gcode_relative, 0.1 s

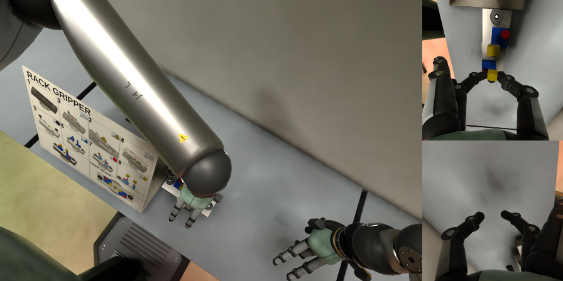R 402 -418 1003, -1 0 -100, -96 27 1, 30, tips 0 -25 145, 23 103 129, 0 23 147, -23 103 129. L 346 -111 987, -4 1 -100, 100 -1 -4, 11, tips 0 15 144, 23 -86 142, 0 -14 145, -23 -78 145. Base. Camera 274 -121 1582, 37 10 -93, 51 -85 11

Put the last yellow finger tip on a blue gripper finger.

T1 G91 G1 X0.0 Y0.0 Z0.0 A0.0 B0.0 C0.0 S29.8
T2 G91 G1 X0.1 Y-0.1 Z2.7 A0.0 B0.0 C0.0 S0.3
